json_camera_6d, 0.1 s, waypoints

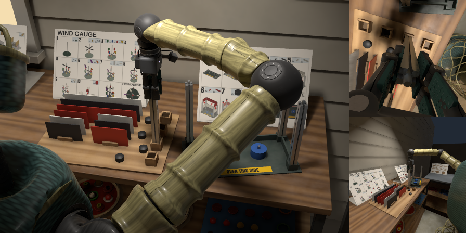R -72 -83 1403, 3 79 61, -19 60 -78, 23. Base. Camera 1040, -3 -79 -61
{"arm": {"position": [-0.072, -0.083, 1.403], "rotation": [0.981, 0.090, -0.172, -0.191, 0.600, -0.777], "gripper": 0.023}, "base": [0.000, 0.000, 0.000]}

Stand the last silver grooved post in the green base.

{"arm": {"position": [-0.072, -0.085, 1.401], "rotation": [0.982, 0.087, -0.166, -0.185, 0.602, -0.777], "gripper": 0.000}, "base": [0.001, 0.000, -0.001]}
